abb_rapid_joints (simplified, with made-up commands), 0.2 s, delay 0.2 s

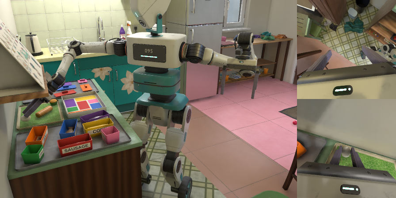R joints 87 80 -112 98 -154 44 87, 560 -575 63, 68 -40 -62, -50 -86 0, 36. L joints 127 122 -85 129 -84 115 -172, 226 499 220, 26 0 -97, 0 -100 0, 128. Torso joints 336. Base. Camera 1418 600 675, -83 -40 -39, -42 91 -2
T_ROB_R: MoveAbsJ [86.6,80.2,-111.6,98.4,-154.5,43.8,87.1], v10, fine, tool0;
T_ROB_R: g_MoveTo 35.9;
T_ROB_L: MoveAbsJ [127.0,122.0,-85.2,128.6,-84.2,115.5,-172.5], v10, fine, tool0;
T_ROB_L: g_MoveTo 128.0;
Set_torso [336.4];
Set_base [0.0,0.0,0.0];

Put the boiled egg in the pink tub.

T_ROB_R: MoveAbsJ [86.5,86.7,-109.6,114.4,-157.3,48.9,85.2], v400, fine, tool0;
T_ROB_R: g_MoveTo 34.6;
